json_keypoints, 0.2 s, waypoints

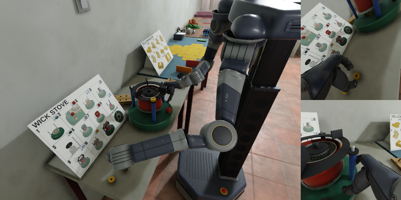R 378 -10 95, 44 40 -81, 75 -66 8, 76, tips 15 2 124, 23 92 126, 6 93 125, -10 41 66, -21 39 59. L 490 441 47, 0 0 -100, -62 78 0, 37, tips 15 -20 124, 23 -73 125, 6 -73 125, -10 -40 66, -21 -39 60. Base. Camera 265 828 700, 18 -78 -59, -98 -20 -4
{"right": {"points": [325.1, -58.0, 192.0, 342.0, 21.6, 91.6, 413.4, -41.8, 99.1], "thumb": [14.8, 1.5, 124.3], "index": [23.4, 92.1, 125.6], "middle": [5.9, 92.6, 124.9], "ring": [-9.8, 40.5, 65.8], "little": [-20.9, 38.8, 59.3]}, "left": {"points": [489.5, 441.4, 167.1, 471.9, 463.4, 47.0, 507.6, 418.7, 47.2], "thumb": [15.3, -20.4, 124.0], "index": [23.5, -72.7, 125.5], "middle": [6.3, -72.7, 125.3], "ring": [-9.8, -40.1, 65.8], "little": [-20.9, -39.5, 59.5]}, "base": [0.0, 0.0, 0.000]}

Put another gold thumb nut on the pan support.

{"right": {"points": [325.2, -57.8, 191.9, 342.0, 21.7, 91.5, 413.5, -41.8, 99.0], "thumb": [15.1, 2.2, 124.3], "index": [23.4, 92.2, 125.6], "middle": [6.3, 92.1, 124.9], "ring": [-9.9, 40.6, 65.1], "little": [-21.0, 38.8, 58.9]}, "left": {"points": [489.8, 442.1, 167.4, 472.1, 464.5, 47.4, 508.0, 419.6, 47.4], "thumb": [15.4, -20.2, 124.0], "index": [23.5, -72.3, 125.5], "middle": [5.6, -72.5, 125.2], "little": [-21.4, -39.4, 58.9]}}
